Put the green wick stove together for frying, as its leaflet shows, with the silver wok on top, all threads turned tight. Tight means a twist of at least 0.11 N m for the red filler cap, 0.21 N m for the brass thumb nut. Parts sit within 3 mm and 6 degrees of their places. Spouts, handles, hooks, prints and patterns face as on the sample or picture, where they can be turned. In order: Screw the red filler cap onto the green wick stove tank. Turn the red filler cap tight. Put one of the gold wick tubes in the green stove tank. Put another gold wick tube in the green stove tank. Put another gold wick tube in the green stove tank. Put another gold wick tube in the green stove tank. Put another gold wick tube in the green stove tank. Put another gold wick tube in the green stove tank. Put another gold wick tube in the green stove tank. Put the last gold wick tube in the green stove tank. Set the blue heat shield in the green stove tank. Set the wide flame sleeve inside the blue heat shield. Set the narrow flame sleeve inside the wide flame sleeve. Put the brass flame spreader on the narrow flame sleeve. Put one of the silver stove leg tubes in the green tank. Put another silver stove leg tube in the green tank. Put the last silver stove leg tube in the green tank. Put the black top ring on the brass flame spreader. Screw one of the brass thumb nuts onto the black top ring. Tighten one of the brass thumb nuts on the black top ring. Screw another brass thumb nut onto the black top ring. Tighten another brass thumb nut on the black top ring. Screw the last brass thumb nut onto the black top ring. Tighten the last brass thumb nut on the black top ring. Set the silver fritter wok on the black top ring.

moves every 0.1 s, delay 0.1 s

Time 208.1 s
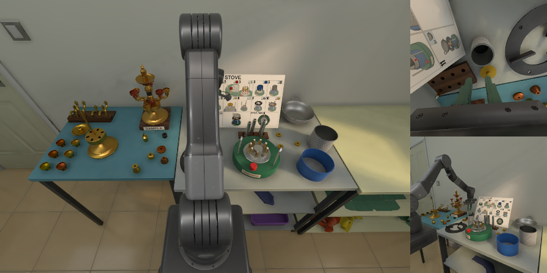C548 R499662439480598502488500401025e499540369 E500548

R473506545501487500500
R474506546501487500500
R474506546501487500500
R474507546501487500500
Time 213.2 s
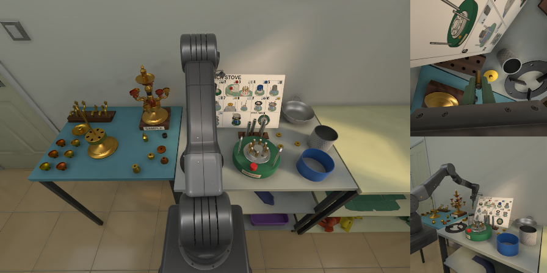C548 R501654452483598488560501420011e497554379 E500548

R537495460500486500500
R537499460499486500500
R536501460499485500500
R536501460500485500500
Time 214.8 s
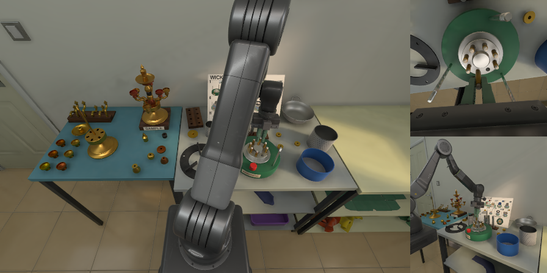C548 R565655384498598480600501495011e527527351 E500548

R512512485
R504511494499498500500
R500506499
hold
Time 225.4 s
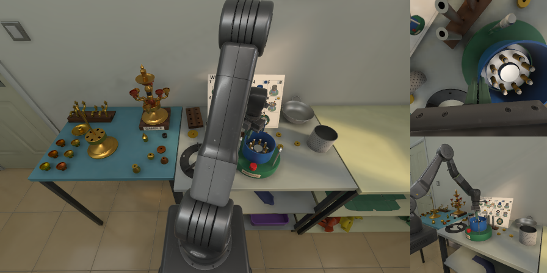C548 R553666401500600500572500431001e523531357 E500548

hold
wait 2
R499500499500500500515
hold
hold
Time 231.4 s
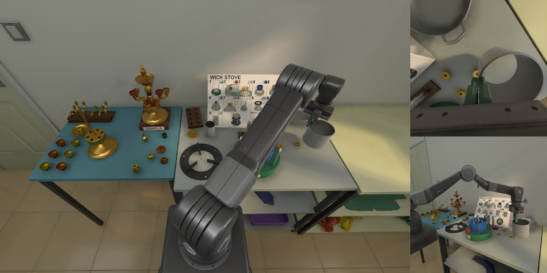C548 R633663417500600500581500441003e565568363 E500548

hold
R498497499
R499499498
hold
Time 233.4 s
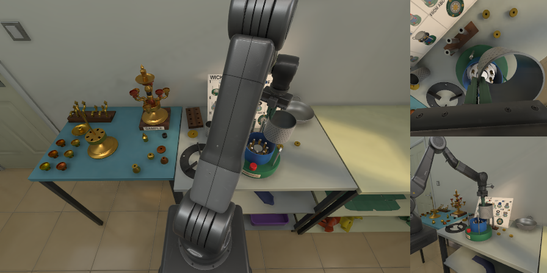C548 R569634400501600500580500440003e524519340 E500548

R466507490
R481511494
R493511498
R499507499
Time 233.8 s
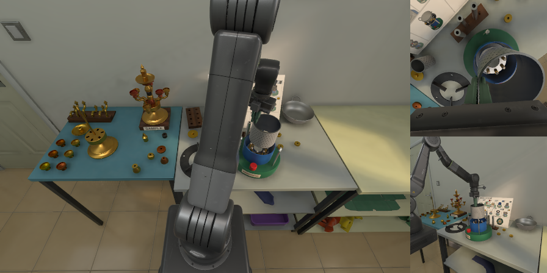C548 R555636397501600500580500440003e518516337 E500548

hold
hold
hold
R500507499
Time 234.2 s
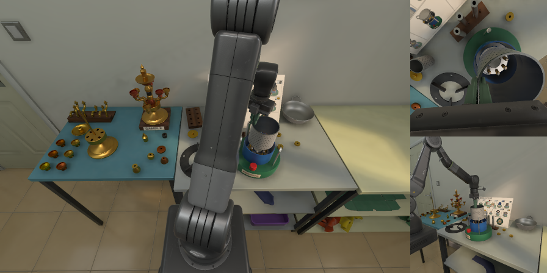C548 R554638397500600500580500441003e518517338 E500548

R500517499
R500523499499500500500
R500525500
R499523499
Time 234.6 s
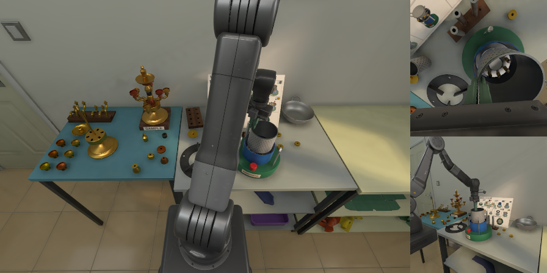C548 R554646397500600500580500441003e519520343 E500548

R499519499
R499513499
R500509499
R500507498
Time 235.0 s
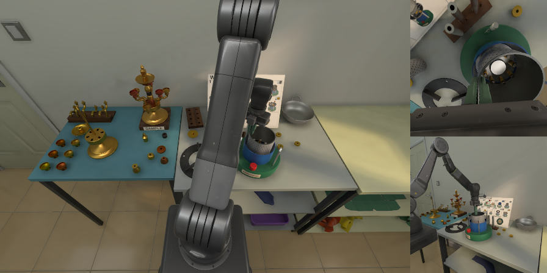C548 R554654397500600500580500441003e521524348 E500548

R500507499
R499508499
R499508499
R499508499
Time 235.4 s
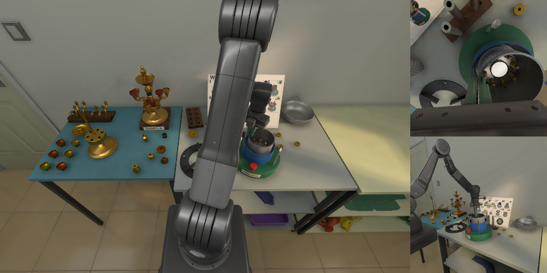C548 R554658397500600500580500441003e522525351 E500548

R499506499
R499503499
hold
hold
R500500499500500500513
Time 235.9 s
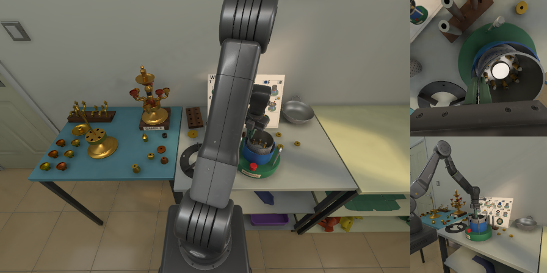C548 R554661397500600500580500441003e523527352 E500548

hold
hold
hold
hold
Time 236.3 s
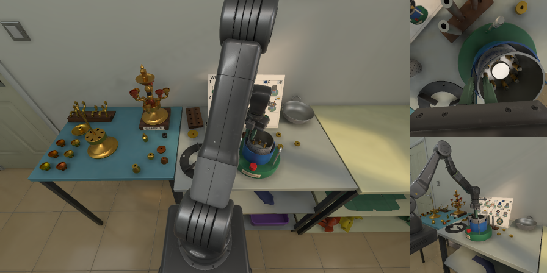C548 R554661397500600500580500441016e523527353 E500548

hold
R499492499
R499480499
R493475504501500500540
R482479513500500500540
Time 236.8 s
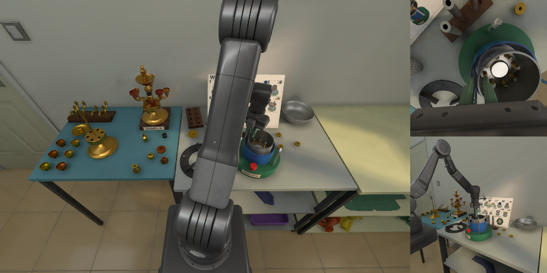C548 R554657397500600499580500441016e522525350 E500548

R471490522500500500540
R463501527500500500540
R460508529500500500532
R459511530
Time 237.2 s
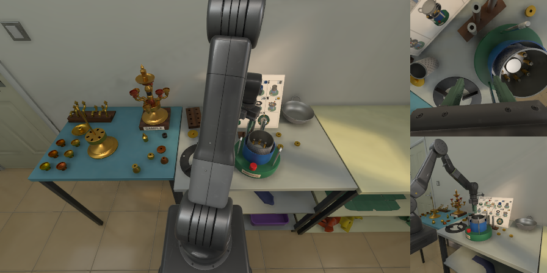C548 R543652406500600500580500441064e515524351 E500548

R459512530
R460511530501499500500
R460511529
R461513529
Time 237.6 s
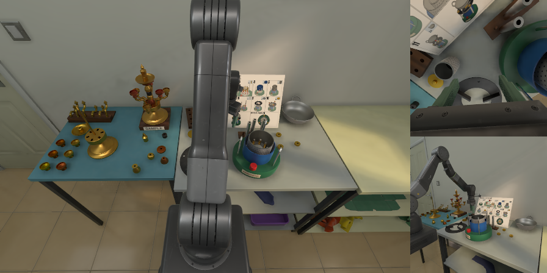C548 R526658419501600500581499441078e506531360 E500548

R465514526
R472515520
R482515513
R492513506
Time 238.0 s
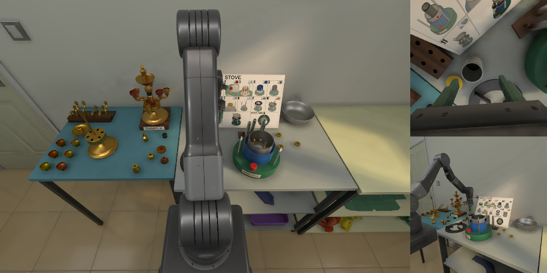C548 R511664430501600500581499441078e497538367 E500548

R498509500
hold
R501500499
hold
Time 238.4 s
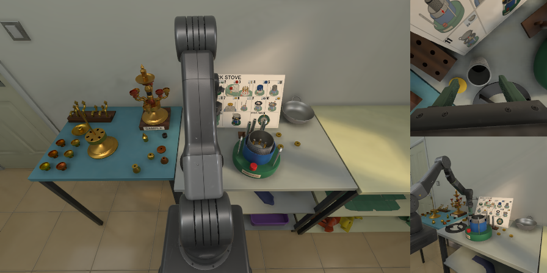C548 R508668432500600500581500441078e496541370 E500548

hold
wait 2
R501499499
hold
hold
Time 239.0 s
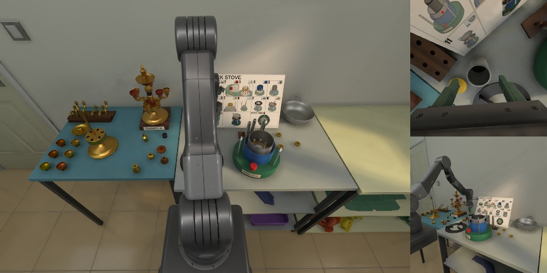C548 R509668432500600500581500441078e496541370 E500548

hold
R500508499
R500517499
R500522499
R500522499
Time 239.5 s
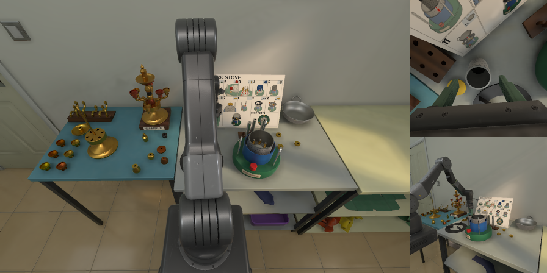C548 R509672432500600500581500441078e496544372 E500548

R500518499
R500511499
R500504499
hold
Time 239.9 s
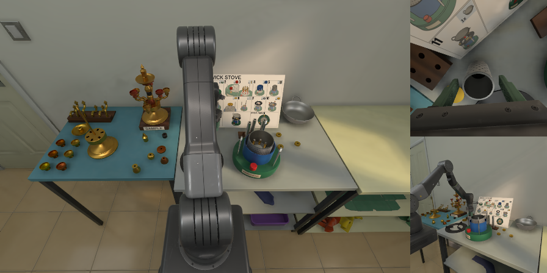C548 R509680432500600500581500441078e496549376 E500548

hold
R500500499500499500496
hold
hold
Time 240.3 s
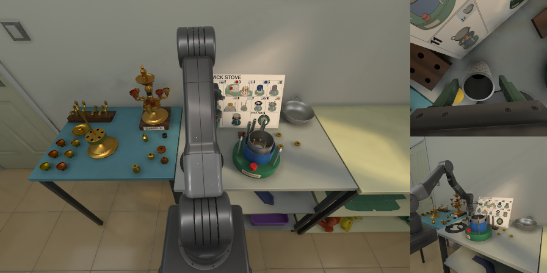C548 R509680432500600500581500442078e496549376 E500548

hold
hold
R500499500500500500496
hold
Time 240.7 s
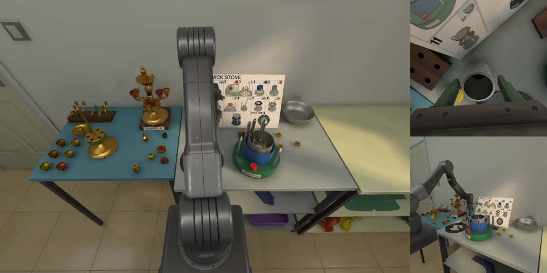C548 R509680432500600500581500442070e496549376 E500548

R500499499500500500496
hold
R500499499500500500496
hold
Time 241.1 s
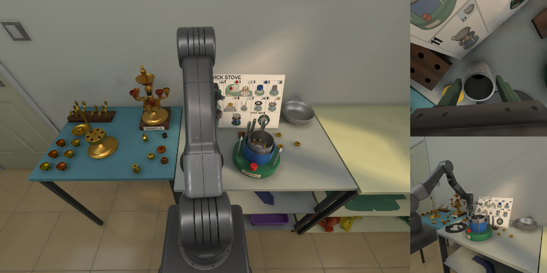C548 R509680432500600500581500442062e496549376 E500548

R500499499500500500496
hold
R500499499500501500496
hold
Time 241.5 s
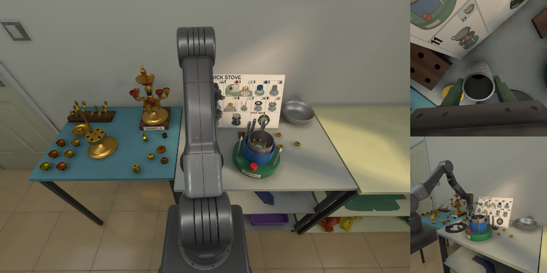C548 R509680432500600500581499442055e496549376 E500548

R500500500501500500496
hold
hold
R500497499
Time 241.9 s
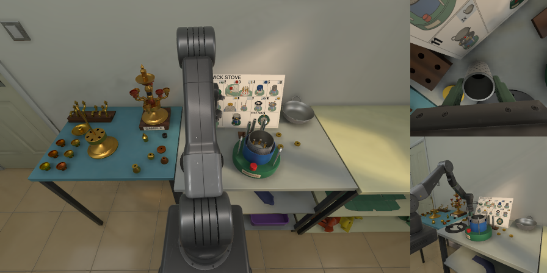C548 R509680432500600500581500441055e496549376 E500548

R501494499
R505484496
R511470490
R520462483
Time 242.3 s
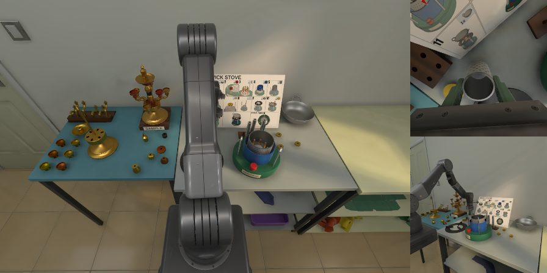C548 R510676431500600500581500442055e497547374 E500548

R527461478
R532463475
R534464474499500500500
R534465473
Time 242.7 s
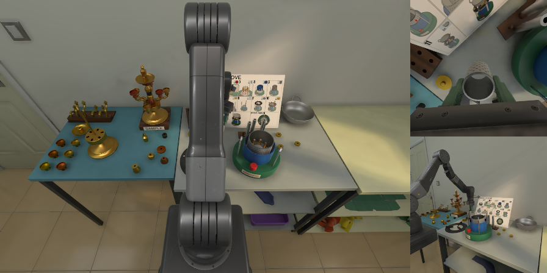C548 R522659422500600501581500441055e503533363 E500548

R534466473
R534466473
R534465473500501500500
R534466472
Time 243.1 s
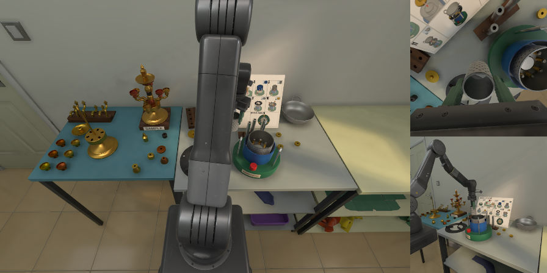C548 R537644410500600500581500441055e510523350 E500548

R535469471
R537474470
R540481469
R537492471
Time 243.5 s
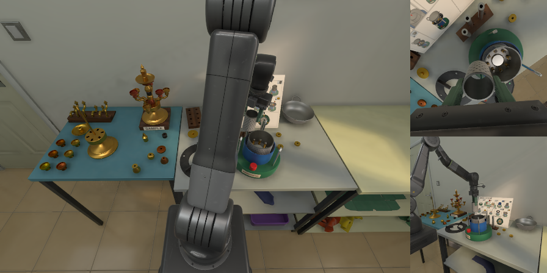C548 R553632398500600500581501441055e516516337 E500548

R531502475
R521510482
R510513491
R502510498
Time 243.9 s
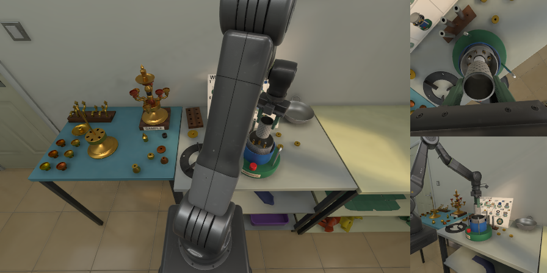C548 R565634389500600500581500441055e521515333 E500548

hold
hold
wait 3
R498499499
hold
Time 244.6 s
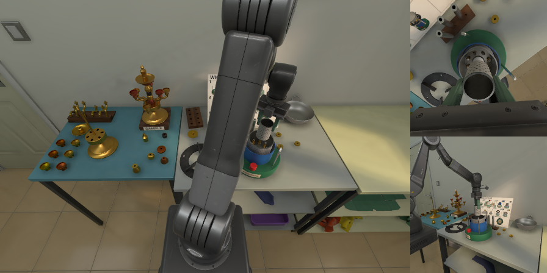C548 R566636389500600500581500441055e523516334 E500548

hold
hold
R499507499
R499515499
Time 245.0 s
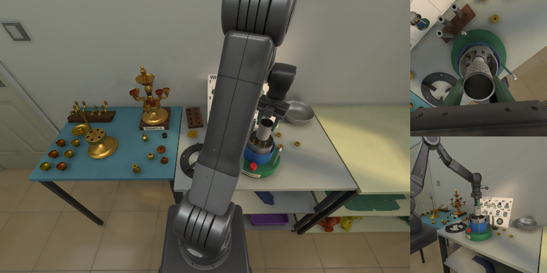C548 R565636389500600500581500441055e522515334 E500548

R499521499
R499523499
R499521499
R499517499
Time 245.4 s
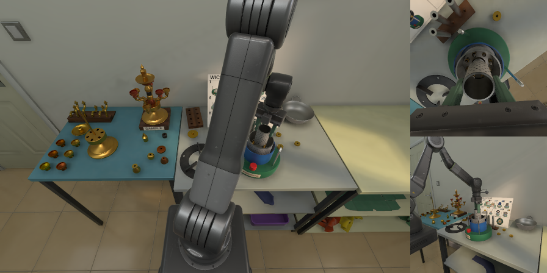C548 R565645389500600500581500441055e525519339 E500548

R499513498
R499509499
R499507499
R499508499
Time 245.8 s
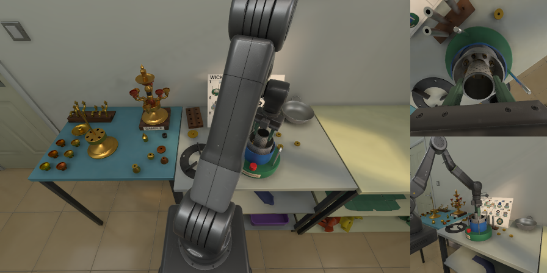C548 R565651389500600500581500441055e526521343 E500548

R499513499
R499518499
R499517499
R500511499
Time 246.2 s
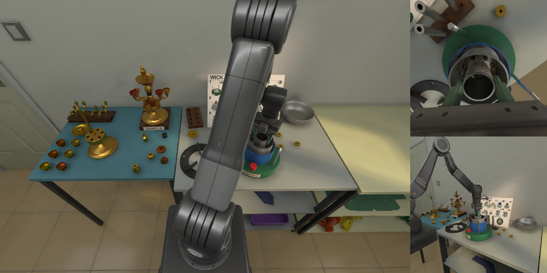C548 R565658388500600500581500441055e528524346 E500548

R500505499
R499501499
hold
hold
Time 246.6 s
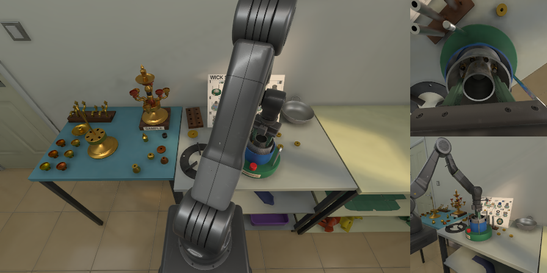C548 R565660389500600500581500441055e529526349 E500548

R499500499500501500511
hold
hold
hold
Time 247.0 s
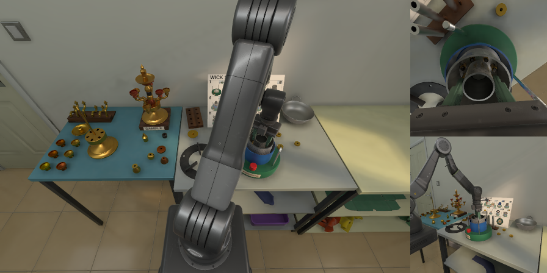C548 R565660388500600500580500440061e529526349 E500548

hold
hold
R500492499
R500479499
R492473503500500500496
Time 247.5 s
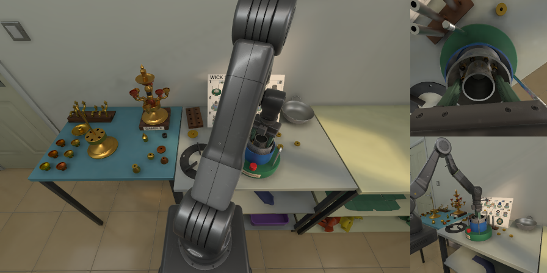C548 R565659388500600500580500440066e529525348 E500548

R478476510
R465486517500499500500
R457497521
R453505523500500500496
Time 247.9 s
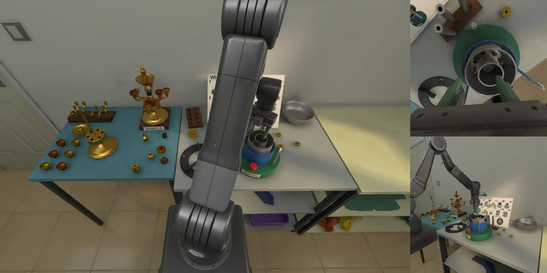C548 R557650393500600500580500440062e522521344 E500548

R452507524
R452508523501500501496
R453510523501499501500
R454513523500499500496
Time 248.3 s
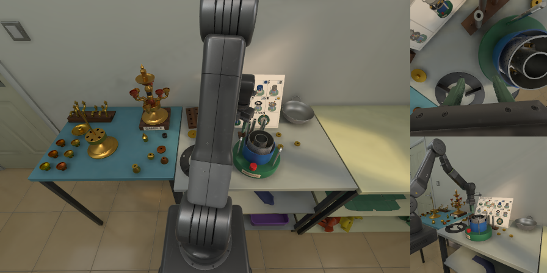C548 R537653403500600500580500440054e511523350 E500548

R454515523
R455518522500500501496
R456520521501500501500
R457521522501500500496
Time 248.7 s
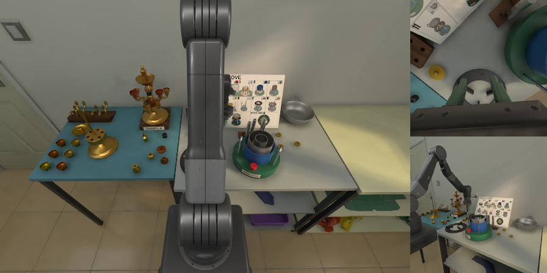C548 R517660414500600499581499441046e501529358 E500548

R457522522
R458523521500500501496
R459524520
R463524518501499500496
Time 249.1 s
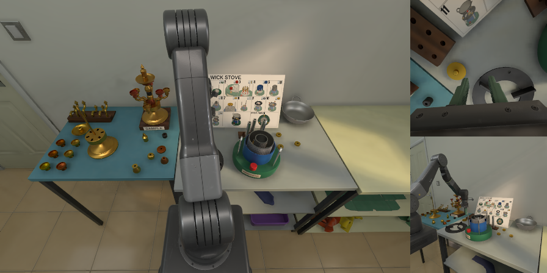C548 R498670424500600499581499441038e490539367 E500548

R470523515
R481519509
R492515504
R499510500
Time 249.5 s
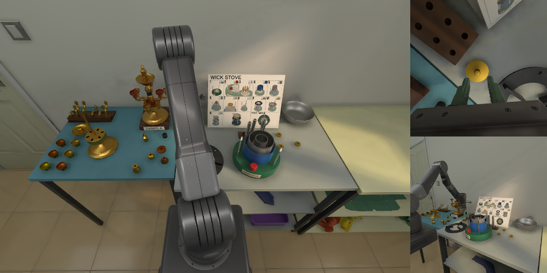C548 R485680430501600500581499442034e481548373 E500548

hold
hold
hold
hold
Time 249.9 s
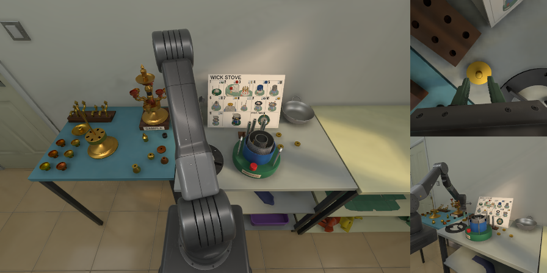C548 R484683431500600500581500442034e481550374 E500548

hold
R502499500
hold
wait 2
R501510499
